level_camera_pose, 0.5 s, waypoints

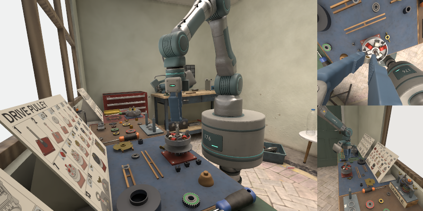R 61 137 537, 3 100 7, 27 -8 96, 15. Base. Camera 300, -1 16 99, 100 5 0
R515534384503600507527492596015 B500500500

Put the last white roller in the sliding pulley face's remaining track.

R519545383499600507465493593011
